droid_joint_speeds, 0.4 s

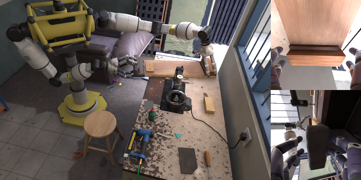R joints 8 -17 -54 105 -157 46 -23, 453 471 810, 30 94 -14, -4 -13 -99, 106, tips 29 -66 235, 29 65 235, -29 65 235, -29 -65 235. L joints 65 66 -40 56 52 -92 -46, 710 1089 823, 14 30 -94, -91 43 0, 202, tips 29 140 219, 29 -139 219, -29 -139 219, -29 139 219. Torso joints 484. Camera 1637 -139 1797, -64 34 -69, 44 90 3

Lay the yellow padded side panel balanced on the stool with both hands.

[0.09, -0.02, -0.04, -0.11, -0.02, -0.07, 0.08, 0.66, 0.000, 0.040, 0.000, 0.000, -0.031, 0.000, 0.000, -0.032, 0.000, 0.000, 0.035, 0.000, -0.04, -0.02, -0.01, -0.06, 0.00, 0.07, -0.02, 0.00, 0.000, -0.012, 0.009, 0.000, 0.017, 0.012, 0.000, 0.017, 0.012, 0.000, -0.017, 0.012, 0.000]
